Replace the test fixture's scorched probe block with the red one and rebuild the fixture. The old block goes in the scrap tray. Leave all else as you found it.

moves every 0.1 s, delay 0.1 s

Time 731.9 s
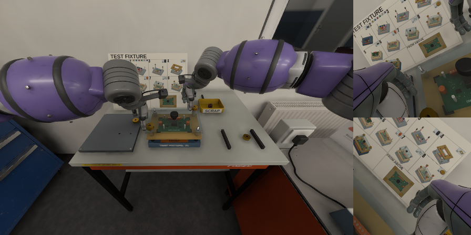C540 R511573366500600500474500597044t518513625i524572625m506572625r490540566e577519295 L468573336500600500526500403044t510487624i524428625m506428625r490460566e404526285 E500540

R526501493t496506499 L526500493t505492500
R519501478t494501500e526496487 L519501477t506497501
R504501471t495495501e519495490 L504501471t504502501
R488501473t498490502e507496495 L489501474t502507501
R477501488t502489502e490497505 L477501488t498509501
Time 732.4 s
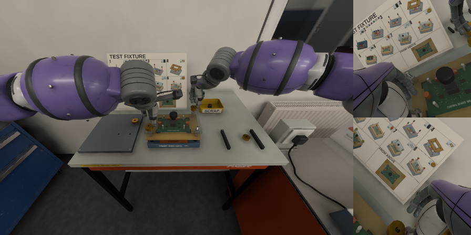C540 R520573362500600500475500597027t512530623i524572625m506572625r490540566e584519290 L477573333500600501526500403027t518470623i524428625m506428625r490460566e409526289 E500540

R472500504t506493501 L473501505t493508501
R480501520t508499501 L479501521t491502500
R494501529t507506500 L492501529t492494499
R512501525t503509499 L510501525t498490499e514497510
R524501512t499509499 L524500512t502490499
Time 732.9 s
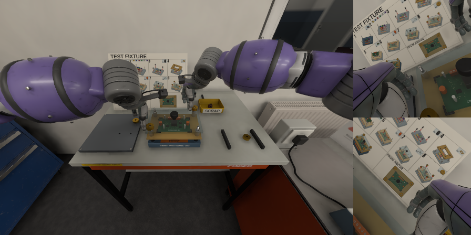C540 R512573367500600500474500597041t519516625i524572625m506572625r490540566e577519295 L469573338500600500526500403040t510483624i524428625m506428625r490460566e406526286 E500540

R525500493t497505499 L525499492t504494500
R519501477t495501500 L518500477t505499500
R504500470t495495501e520495489 L504500470t503504501
R491500469t498489502 L492500469t501509502
R488499479t502489502 L489500480t497510502
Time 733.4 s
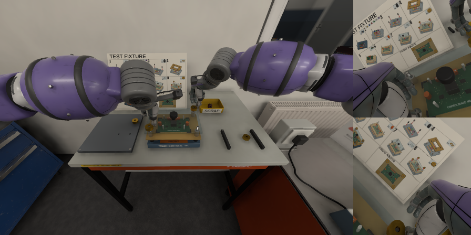C540 R520573361500600501475499597029t511528623i524572625m506572625r490540566e585519290 L476573331500600501526501403028t519471623i524428625m506428625r490460566e407526288 E500540

Rt505493501 L493501492t495508501
Rt502499500 Lt498502500
R501501500t501501500
Rt500502500 Lt500498499
Rt500502500
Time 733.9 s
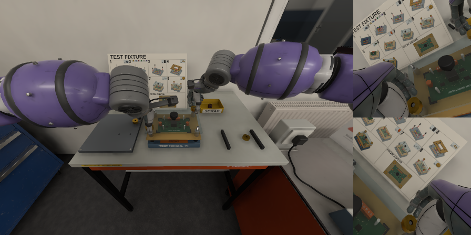C540 R517573357500600500474500597036t515520624i524572625m506572625r490540566e586519290 L474573328500600500526500403036t515480625i524428625m506428625r490460566e406527287 E500540

Lt500499500
hold
R499500499
R499500499
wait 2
R489501508 L499501502
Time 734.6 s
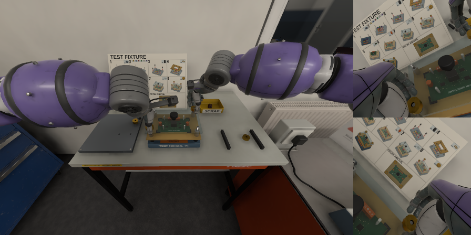C540 R517573357500600500474500597035t515522624i524572625m506572625r490540566e586519290 L474573328500600500526500403035t515478624i524428625m506428625r490460566e406527287 E500540

R479501516 L497501504
R481501524 L488501508
R494500529e479501510 L480501513
R512500523t499504499 L483500522
R524500512t498503499 L494500529t500493499e503497502
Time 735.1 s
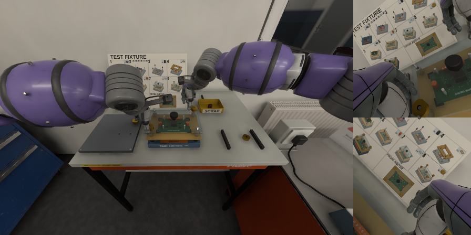C540 R511573366500600500474500597036t517520625i524572625m506572625r490540566e576519295 L470573331500600500526500403041t515484625i524428625m506428625r490460566e403527285 E500540

R525501494 L512499524t502492499
R519502478t498498500 L524499511t504493499
R504501472t498494501 L524500492t502498500
R488501474t501489502 L516500478t501501500
R477500488t504490502 L502500473t500503501
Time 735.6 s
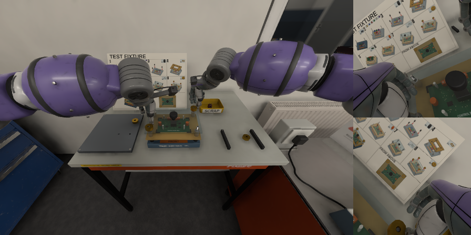C540 R520573362500600500474500597029t511528623i524572625m506572625r490540566e585519290 L475573338500600500526500403031t516475624i524428625m506428625r490460566e409526289 E500540

R474500505t507495501 L490501476t498506501
R480500520t507500501e476498512 L489500483t495506501
R492500528t505506500 L495499492t495504500e496496497
R511500523t502507500 L500499497t498501500
R524500511t499506500 Lt500499500
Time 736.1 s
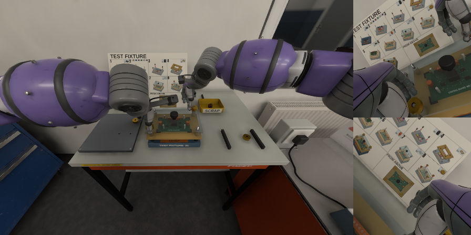C540 R511573366500600500474500597041t518516625i524572625m506572625r490540566e577518295 L474572328500600501526500403036t515479625i524428625m506428625r490460566e407526287 E500540

R525500493t496503500
R518501477t493499500 L500500500
R504501469t494494500
R492501469t498488501
R489501479t502485502e502495498
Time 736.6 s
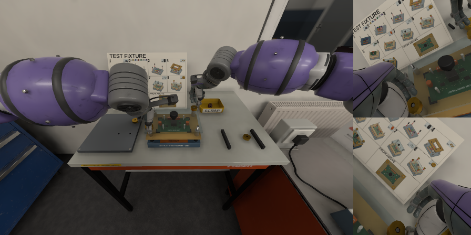C540 R520572362500600501475499597024t511533622i524572625m506572625r490540566e585518290 L474572327500600500526500403035t514478625i524428625m506428625r490460566e406525287 E500540

Rt509483503
Rt505494501
Rt502501500
Rt500504500
Rt500504500
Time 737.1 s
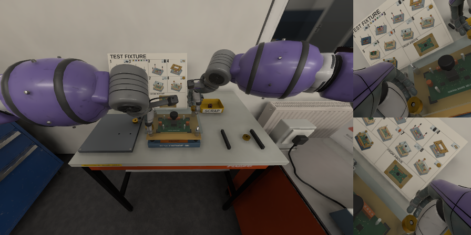C540 R517573357500600500474500597039t515517624i524572625m506572625r490540566e586518290 L474573327500600500526500403035t514478625i524428625m506428625r490460566e406526287 E500540

L499500501
L499501503
L493501506
L483501510
L481500517t500499500
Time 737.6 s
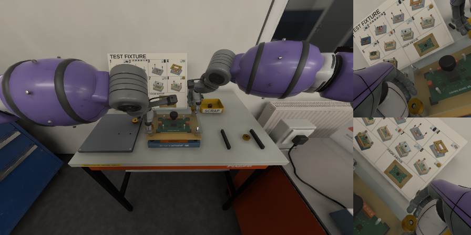C540 R517573357500600500474500597035t515521624i524572625m506572625r490540566e586518290 L472573329500600500526500403038t516481625i524428625m506428625r490460566e404526285 E500540

L488500526
L503500528t501492499
L519500520t504492499
L525500503t505494499
L522500484t503499500e512497508
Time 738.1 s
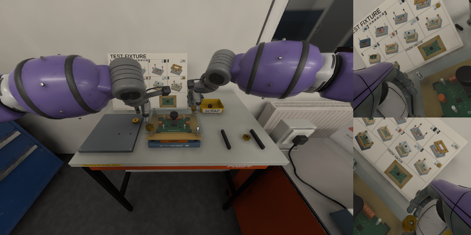C540 R517573357500600500474500597035t515521624i524572625m506572625r490540566e586518290 L471573339500600500526500403033t513477624i524428625m506428625r490460566e407527287 E500540

L510500474t500502500
L495501474t499505501
L489501479t496507501
L492500487t494506501
L497499494
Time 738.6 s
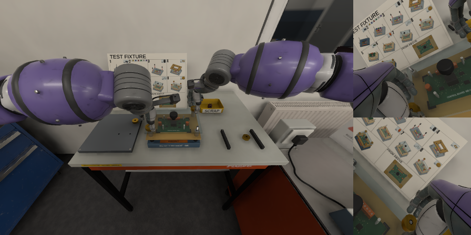C540 R517573357500600500474500597035t515521624i524572625m506572625r490540566e586518290 L474573328500600501526501403035t517478624i524428625m506428625r490460566e406527287 E500540

Lt499500500
Lt501499500
hold
Lt501499500
R500499500500493500500 L500500500500492500500
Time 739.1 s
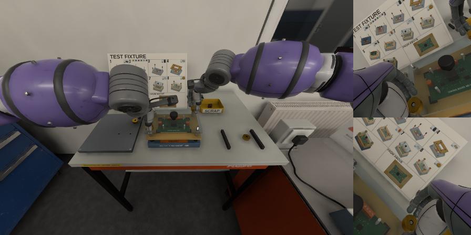C540 R517573357500600500474500597035t515521624i524572625m506572625r490540566e586518290 L474573327500600500526500403036t515479625i524428625m506428625r490460566e406527287 E500540

R500499500500481500500 L500499500500477500500e520492512
R501500500500473500500t500505500i500496500m500496500 L501499500499467500500t500494500i500504500m500505500e528478515
R501500500500471500500 L501499501500464500500e531472514
R500499500500477500500t500505500i500495500m500496500 L500499501500472501500t500495500i500504500m500505500
R499499500500489500500t500502500i500499500m500499500 L499499500500486501500t500497500i500504500m500503500
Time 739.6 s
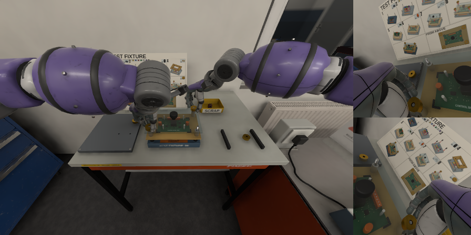C540 R517573357500600500439500579028t515525625i524568625m506568625r490540566e589520289 L474572328501600500568500426027t515474625i524431625m506433625r490460566e416519292 E500540

R499500500500507500500t500507498i500497499m500497499r500500499 L499500500500508500500t500495499i500501500
R500500500500526500500t501514496i499495498m500495498r500500497 L500500500500532500500t501488497i499503499m500504498r500500497e475496487
R499500500500540500500t501518494i499493498m500493497 L500500500500548500500t501484495i499504498m500506497
R499500501500546500500r500500497 L499500500500553500500r500500497
R500499501501548500500t503515496i499494499m500491497r500500497e474487512 L499500501500553499500t500484495i500507498m500508497r500500497e457505468
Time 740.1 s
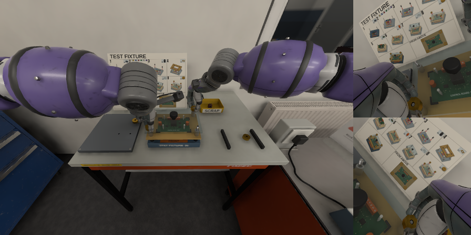C540 R517572357500600499471501596021t513530623i523564624m506567625r490540563e587518290 L474572327500600499531500405022t517471624i523434624m506434625r490460563e410518289 E500540

R501499501501552500500t506515496m499490497 L499499501500554499500t499483495m500509497
R501499501500553499500r500500497 L499499501501552499500r500500497
R501500501500554500500t509515496r500501497e453497516 L500499501501551499500t498482495i499507499m500508498r500500497
R501500500500553500500t510514496m500492497 L501499500501549499500t497482495
R499500501500554500500t512512497m500495498r500501498 L501499500500547499500t496486496i499506499m500506498r500499497
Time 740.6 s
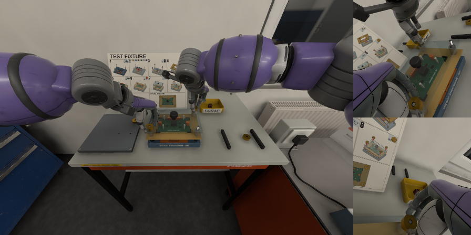C540 R518572357499600500569500573020t508530623i524565625m506564624r490541558e564514298 L474572327499600500434499425021t518471624i524434625m506435625r490460559e392522274 E500540

R498500501500542500500t514511498i499496499m500497499r500501498 L501499501500535498500t496490497i500504499m500504498e501503501
R496499501500521500500t514509499i499495499m500501501 L502500501501518498500t495492498i500503500m501503499
R498500501t510508498i499496498r500501499 Lt495492498i500503499m501502499r500499499
R499501501500501500500t507507498i499495498r500501499 L501499499500501500500
Rt506506499i499496499 Lt495493498i499502499m501501499r500499499
